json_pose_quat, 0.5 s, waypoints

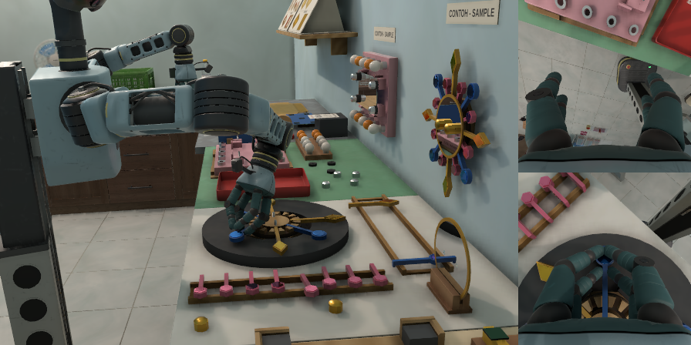R 344 -260 60, -50 -28 -82, -48 88 0, 0, tips 19 -7 130, 19 6 131, -19 10 132, -19 -9 132. L 382 395 227, 0 0 -100, 0 -100 0, 112, tips 19 66 131, 19 -66 131, -19 -66 131, -19 66 131. Base. Camera 53 -1240 488, 31 90 -29, 94 -34 -4
{"right": {"position": [0.344, -0.260, 0.060], "rotation": [0.291, 0.236, -0.924, 0.075], "gripper": 0.000, "thumb": [0.019, -0.007, 0.130], "index": [0.019, 0.006, 0.131], "middle": [-0.019, 0.010, 0.132], "ring": [-0.019, -0.009, 0.132]}, "left": {"position": [0.382, 0.395, 0.227], "rotation": [0.000, 1.000, -0.001, -0.001], "gripper": 0.112, "thumb": [0.019, 0.066, 0.131], "index": [0.019, -0.066, 0.131], "middle": [-0.019, -0.066, 0.131], "ring": [-0.019, 0.066, 0.131]}, "base": [0.000, 0.000, 0.000]}

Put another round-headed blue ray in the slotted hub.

{"right": {"position": [0.344, -0.260, 0.048], "rotation": [0.292, 0.240, -0.923, 0.076], "thumb": [0.019, -0.010, 0.130], "index": [0.019, 0.008, 0.130], "middle": [-0.019, 0.008, 0.130], "ring": [-0.019, -0.008, 0.130]}, "left": {"rotation": [0.000, 1.000, -0.001, 0.000]}}
